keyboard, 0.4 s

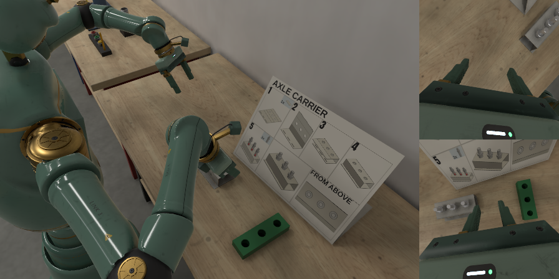R 40 607 493, 46 84 28, 53 -1 -85, 40. L -107 632 912, 43 88 -21, -44 1 -90, 86. Base. Camera 785, -1 71 70, 100 2 0

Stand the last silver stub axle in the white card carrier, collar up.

esc
